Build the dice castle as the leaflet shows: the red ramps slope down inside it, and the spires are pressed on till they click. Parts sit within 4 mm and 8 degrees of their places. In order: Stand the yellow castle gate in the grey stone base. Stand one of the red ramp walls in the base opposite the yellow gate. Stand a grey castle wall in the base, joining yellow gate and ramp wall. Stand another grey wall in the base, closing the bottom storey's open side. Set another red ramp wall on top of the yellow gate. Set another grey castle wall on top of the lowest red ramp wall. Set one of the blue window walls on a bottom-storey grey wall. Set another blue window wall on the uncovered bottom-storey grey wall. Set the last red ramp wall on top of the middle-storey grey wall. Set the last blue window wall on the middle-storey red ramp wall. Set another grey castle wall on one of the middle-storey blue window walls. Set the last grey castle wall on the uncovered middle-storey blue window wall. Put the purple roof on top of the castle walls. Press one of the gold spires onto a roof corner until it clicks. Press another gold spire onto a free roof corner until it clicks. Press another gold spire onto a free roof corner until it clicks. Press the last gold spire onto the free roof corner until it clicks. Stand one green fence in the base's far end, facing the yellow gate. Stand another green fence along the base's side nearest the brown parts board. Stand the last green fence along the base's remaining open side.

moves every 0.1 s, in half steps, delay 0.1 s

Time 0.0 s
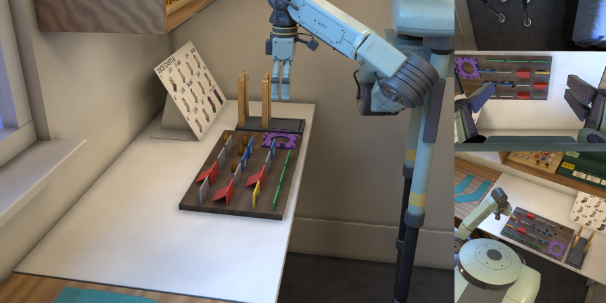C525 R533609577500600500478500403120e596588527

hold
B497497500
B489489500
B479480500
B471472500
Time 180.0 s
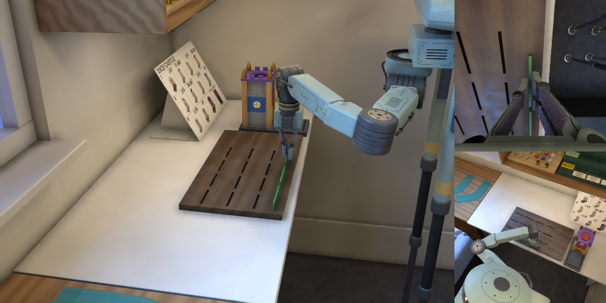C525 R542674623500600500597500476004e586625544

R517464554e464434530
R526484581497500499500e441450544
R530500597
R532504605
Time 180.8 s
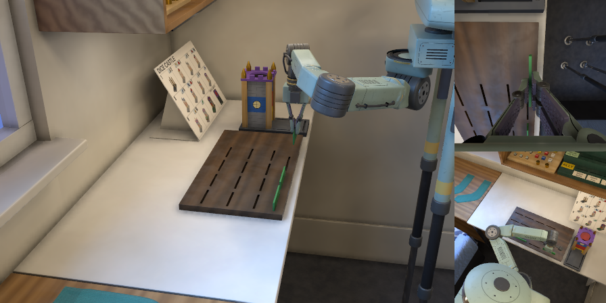C525 R552667656499600497597500477004e561608568

R532506601
R531508603500500500500
R531512603
R529516600500500500500
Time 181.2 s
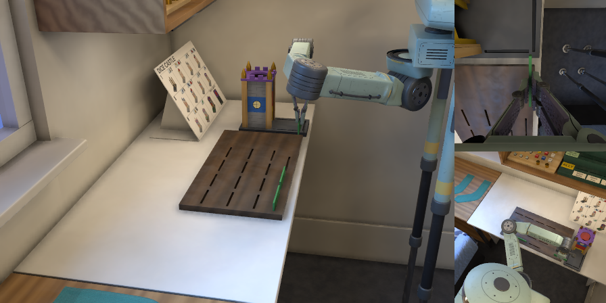C525 R559668678499600496597500477004e548605591

R529516591
R522514574499500503500
R514510545
R505504518
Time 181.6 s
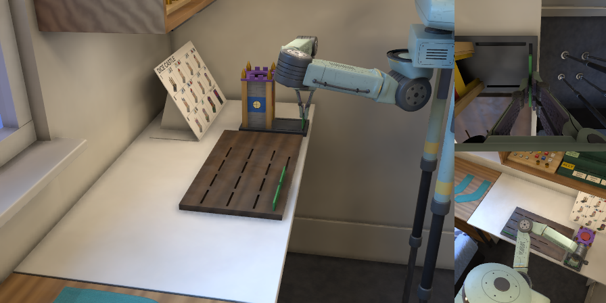C525 R565672697499600494597500477004e542604613

R502500504502500499500
hold
hold
R500506500
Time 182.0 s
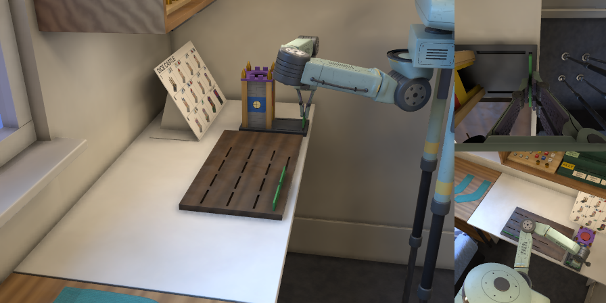C525 R566672699499600495597500477004e542604616

R500512500501500502500
R501518502
R502520504
R501518502504500500500
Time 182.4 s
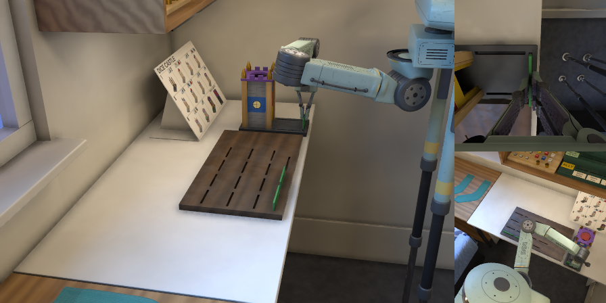C525 R566674699498600495597501477004e542605616

R499512498511500499500
R498506496
hold
hold
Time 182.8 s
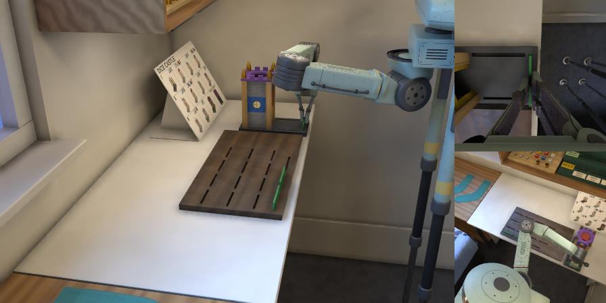C525 R566677699498600500597502477004e542607613

R500500500500500500510
R500500500500500500508
hold
hold
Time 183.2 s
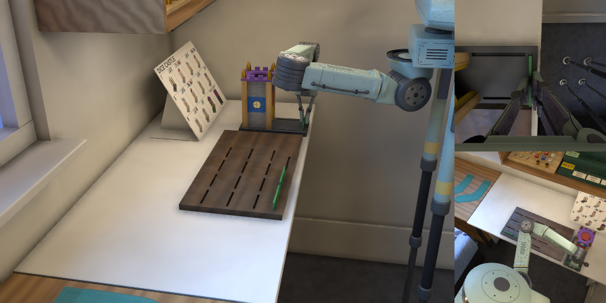C525 R566677699498600500597502477010e542607613

R500496500
R499478498
R498460492
R492458466e508490460
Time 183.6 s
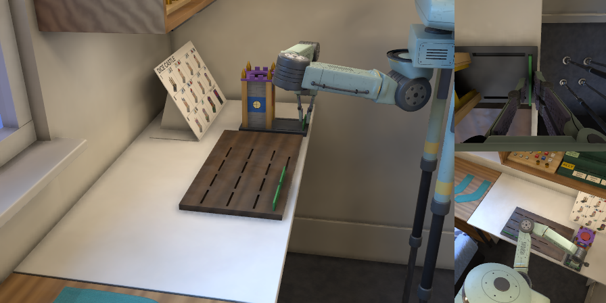C525 R566675699498600500597502477014e542606613

R481468438
R474482414
R472494402499500498500
R471500396
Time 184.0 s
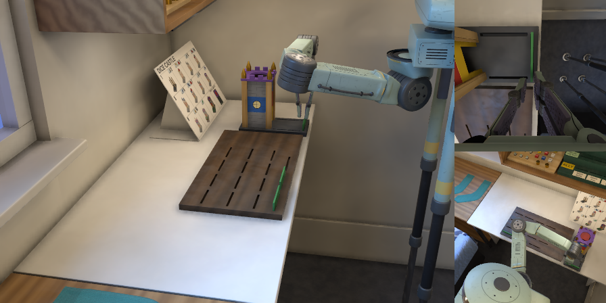C525 R562668687498600500597502477014e545605599

R470502394
R471502396
R469502397
R468500395
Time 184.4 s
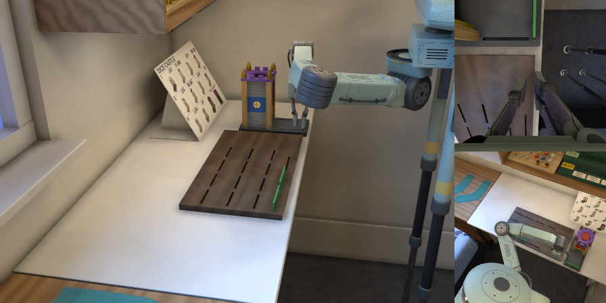C525 R556668665499600500597501477014e556608575

R470500394
R471500396
R470502398499502498500
R470504398
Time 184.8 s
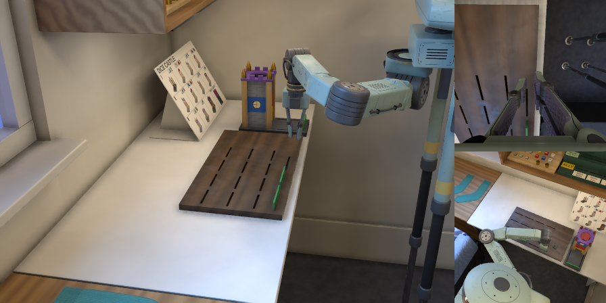C525 R549668643499600501597501477014e572612555

R468506395e578526446
R469508397e574528455
R469510397
R469512397
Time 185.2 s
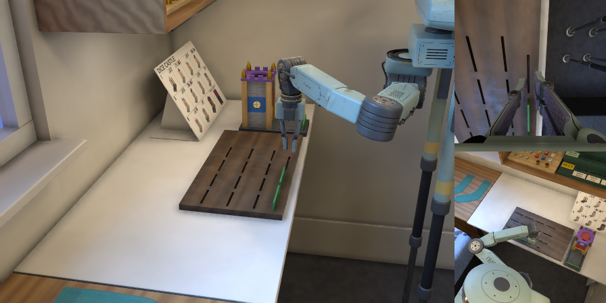C525 R543670621500600501597500476014e589617543

R472512402
R477512415
R483508441
R491504469
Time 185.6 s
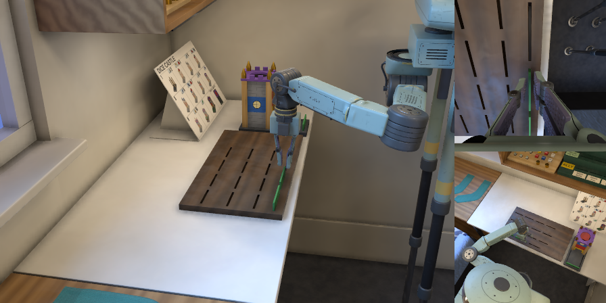C525 R537672600500600501597500476014e602621538

R496502488
hold
hold
R499510503
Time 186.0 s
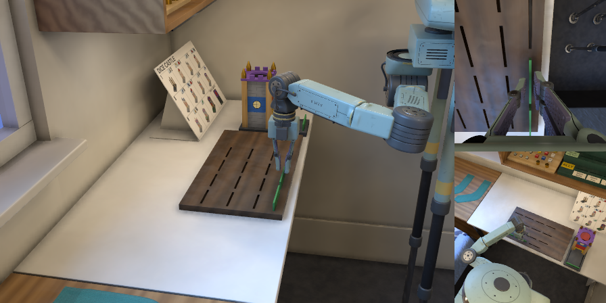C525 R536673596500600500597500476014e604621537

R499518503
R501524502
R500520500
R500514500
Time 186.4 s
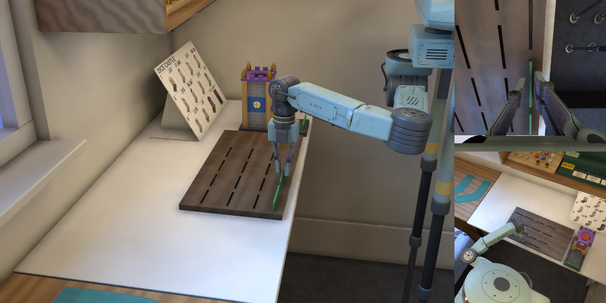C525 R536676596500600500597500476014e603623537

hold
hold
R500498500500500500486
hold
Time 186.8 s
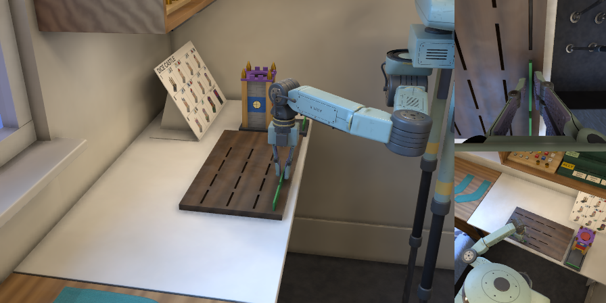C525 R536678596500600500597500476014e603624537

hold
hold
hold
hold
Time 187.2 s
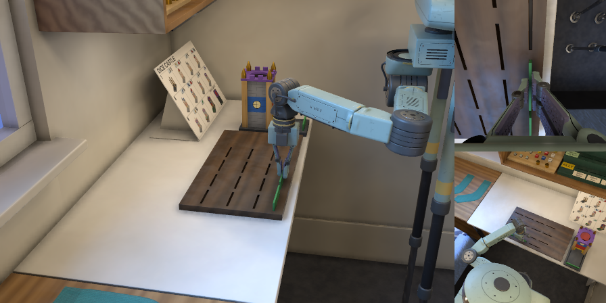C525 R536678596500600500597500476005e603624537

hold
hold
R500496500
R500478500
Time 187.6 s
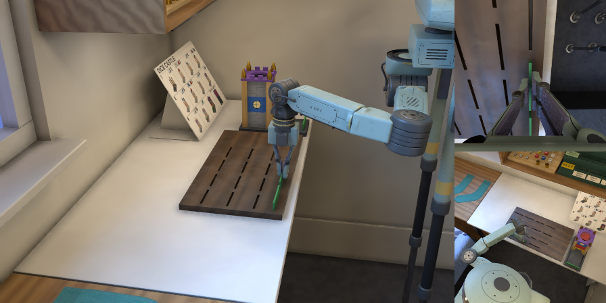C525 R536678596500600500597500476004e603624537

R499456503500502500500
R503448519498510501500
R507454539498518501500
R510474558497526499500
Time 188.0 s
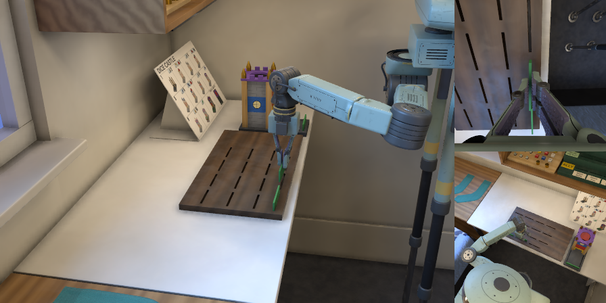C525 R536669599499600499596501471004e602619537

R510490571499534498500
R511500578500538500500
R512502579500538500500
R513504577500536500500
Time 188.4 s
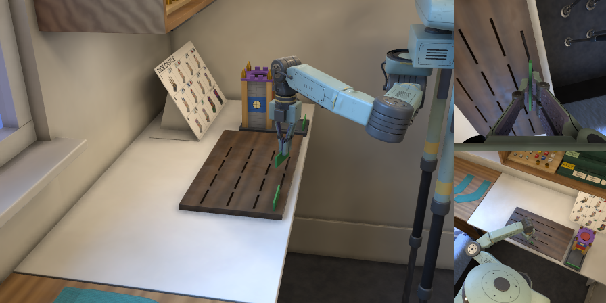C525 R538667614499600498586500448004e592617542

R513504577500536500500
R513504577501538502500
R511502578501538502500
R511500578500536500500
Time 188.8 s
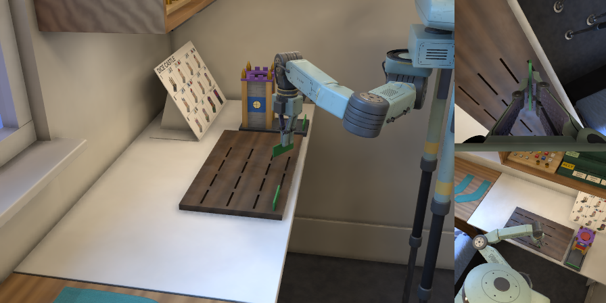C525 R541667631498600498568500427004e580616548

R512500579500538500500
R513502577501536502500
R513502577501536502500
R513502577500538500500e442508562
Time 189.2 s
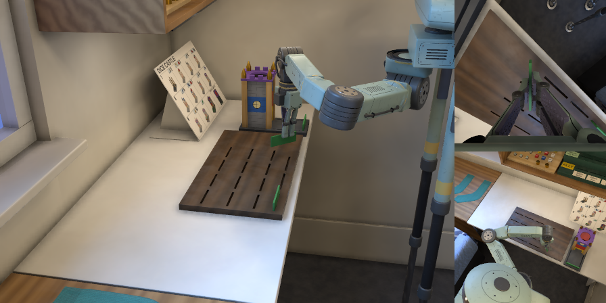C525 R544667647497600498546500411004e567615559

R511504578500538500500e445504564
R511506578501536502500e451500566
R512508579501536502500e453500569
R513508577501536502500e457506569
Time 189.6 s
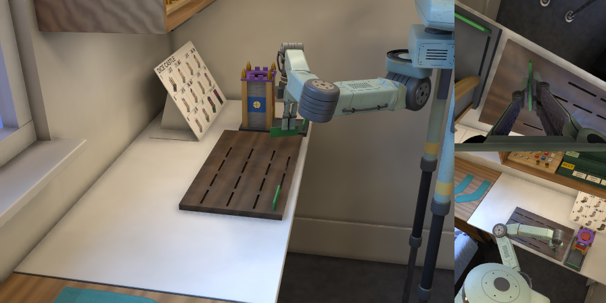C525 R546668664496600499520500402004e555615573

R513510577501538502500
R512512579501538502500
R513512577501536502500
R511512569501532502500
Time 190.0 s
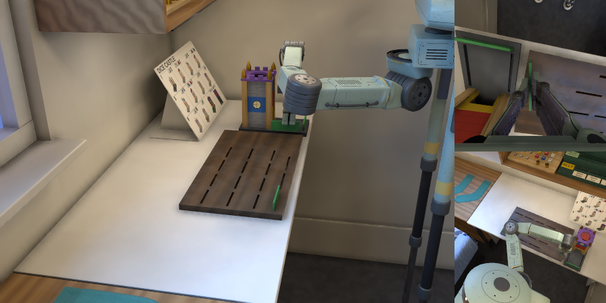C525 R549671681495600500493499400004e547616589

R508510554503526501500
R504504529502514499500
hold
R500500500
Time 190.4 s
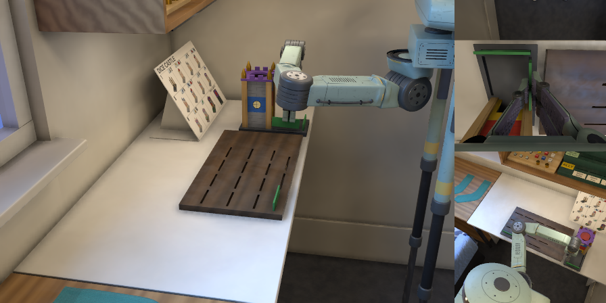C525 R551672690495600501477500403004e543617600

hold
hold
R502506499501500502500
R502512499503500501500
R504518498
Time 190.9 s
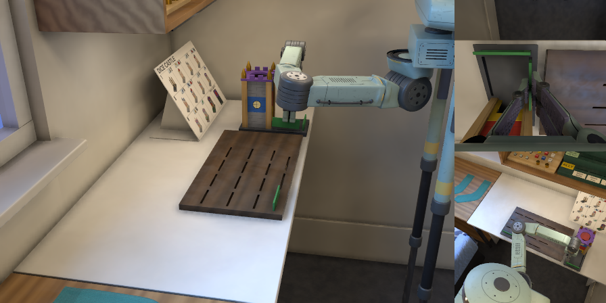C525 R551673690494600502477500403004e543617600

R505520497501500497500
R502516499499500494500
R498510501497500490500
R498506501498500492500
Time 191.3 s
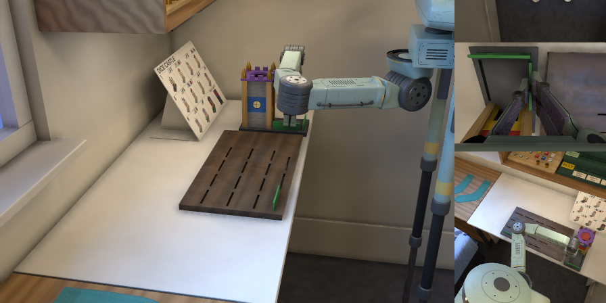C525 R551677690498600502477501403004e543620599

hold
hold
R500502500500500500510
R500502500500500500508
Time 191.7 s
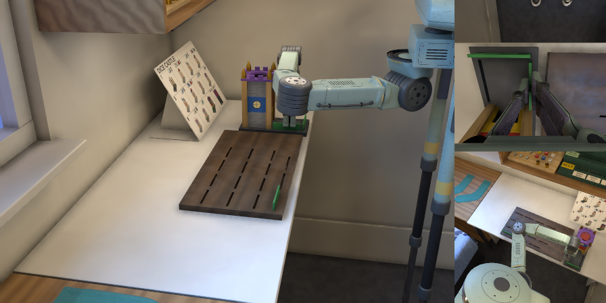C525 R551677690500600501477501403004e543620599

hold
hold
R499496498
R499478498
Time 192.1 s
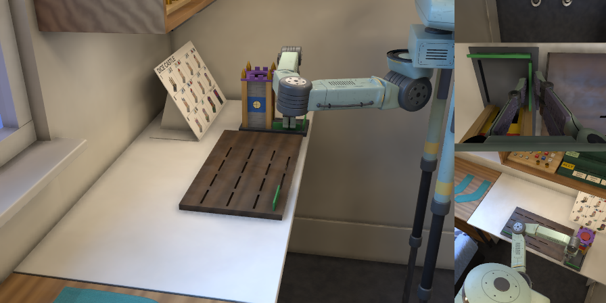C525 R551677690500600501477501403014e543621599

R498458492500498500500
R495454469500488500500
R489464440500478500500
R486480415500470500500
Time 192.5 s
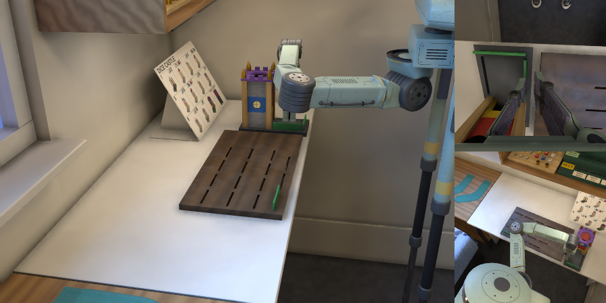C525 R550669685500600502483502401014e544617596

R485494402497464499500
R486502399497464499500
R485504400500464500500
R482504399500464500500
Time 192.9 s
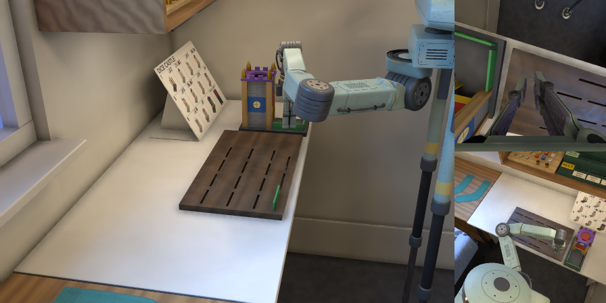C525 R547668665500600501508501400014e553616577

R481502397499462498500e568510418
R480500400497464499500e568510427
R479500398498462501500
R482500399498464501500
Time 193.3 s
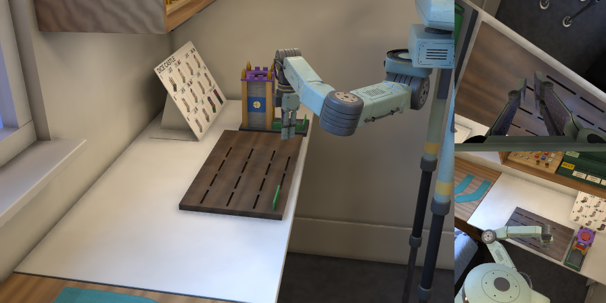C525 R543668643500600501535501406014e567618558

R481500397499462498500
R481500397499462498500
R480502400497464499500
R482502399498464501500
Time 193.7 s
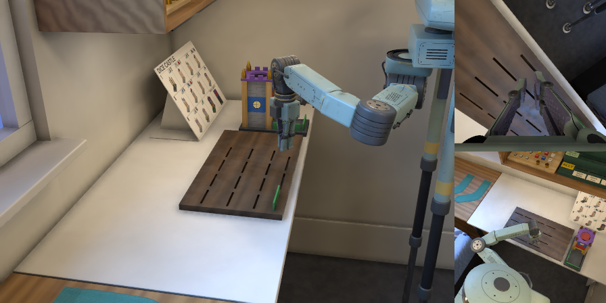C525 R538669621500600501560501420014e584620546

R483504401498464501500
R483504396498462501500
R481504397499462498500
R482506399499464498500
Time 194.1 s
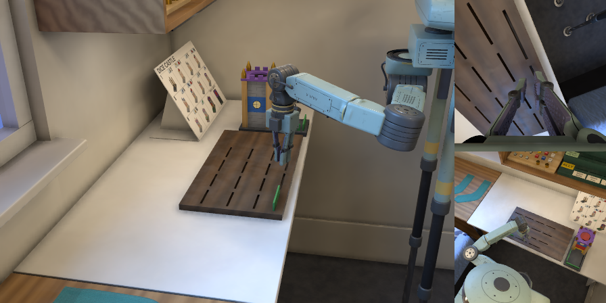C525 R534669599500600501580501439014e599621539

R483508401498464501500
R483510401498464501500
R484512403498464501500
R485512418500470500500e524510494
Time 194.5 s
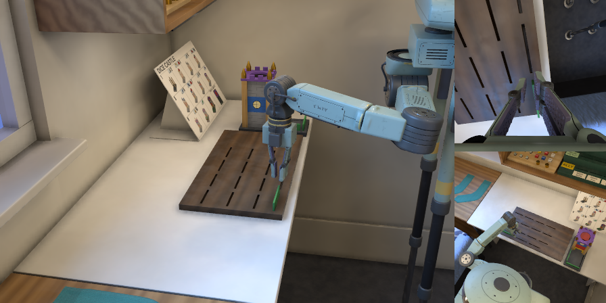C525 R530671578500600501593500463014e609622536

R488510441500478500500e512510496
R493506470497488499500e504504498
R499502489
hold
